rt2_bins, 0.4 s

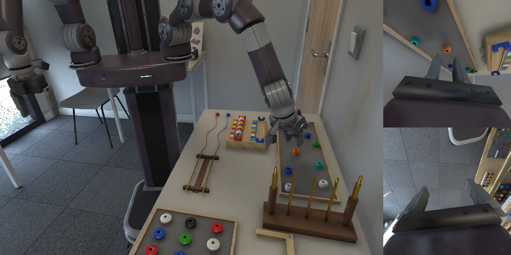R 317 -266 203, 0 0 -100, 0 100 0, 94. L 365 566 73, -30 40 -87, -80 -60 1, 30. Base. Camera 1039 289 519, -87 -6 -49, -3 100 -8

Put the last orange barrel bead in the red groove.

0 128 128 128 128 128 128 0 127 130 122 129 128 127 174 128 128 128
